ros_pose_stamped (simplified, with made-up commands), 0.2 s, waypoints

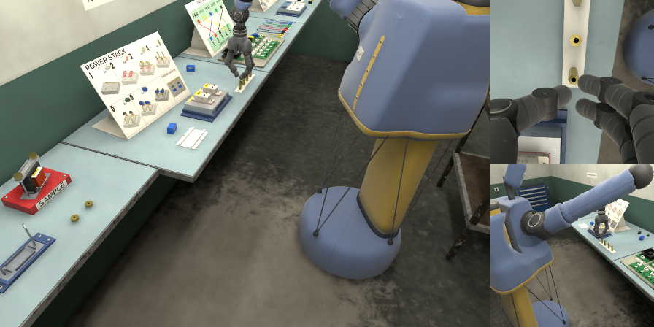R 604 -285 908, 0 0 -100, -90 44 0, 5, tips 0 -12 173, 15 15 175, -15 15 175. Base. Camera 753 1184 1579, -10 -77 -63, -99 11 3
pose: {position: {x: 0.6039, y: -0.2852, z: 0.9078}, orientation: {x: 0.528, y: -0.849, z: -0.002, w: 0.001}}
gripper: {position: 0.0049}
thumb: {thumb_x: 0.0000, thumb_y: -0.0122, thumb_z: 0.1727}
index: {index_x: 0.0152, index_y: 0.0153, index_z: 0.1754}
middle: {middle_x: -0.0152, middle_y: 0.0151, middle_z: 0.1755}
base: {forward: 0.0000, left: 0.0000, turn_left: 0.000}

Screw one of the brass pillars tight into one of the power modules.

pose: {position: {x: 0.6037, y: -0.2852, z: 0.8976}, orientation: {x: 0.528, y: -0.849, z: -0.003, w: 0.001}}
gripper: {position: 0.0013}
thumb: {thumb_x: 0.0000, thumb_y: -0.0142, thumb_z: 0.1739}
index: {index_x: 0.0152, index_y: 0.0148, index_z: 0.1763}
middle: {middle_x: -0.0152, middle_y: 0.0145, middle_z: 0.1764}
base: {forward: 0.0001, left: 0.0000, turn_left: 0.000}
